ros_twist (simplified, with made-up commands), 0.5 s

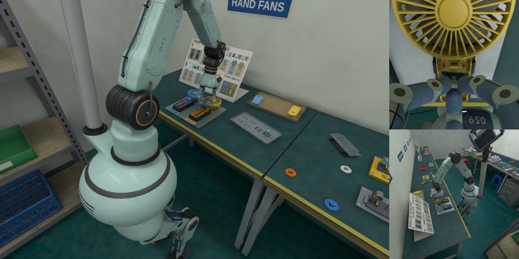R 362 62 71, -26 0 -96, -48 -87 13, 4, tips 0 -12 146, 9 7 147, -5 3 144. Base. Camera -263 -483 572, 56 54 -63, 70 -72 0

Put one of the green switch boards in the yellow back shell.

twist: {linear: {x: -0.004, y: 0.000, z: -0.019}, angular: {x: 0.03, y: -0.05, z: 0.14}}
gripper: {position: 0.000}
thumb: {thumb_x: 0.000, thumb_y: 0.000, thumb_z: 0.000}
index: {index_x: 0.003, index_y: -0.001, index_z: 0.000}
middle: {middle_x: 0.000, middle_y: 0.000, middle_z: 0.000}
cmd_vel: {linear: {x: 0.000, y: 0.000}, angular: {z: 0.000}}
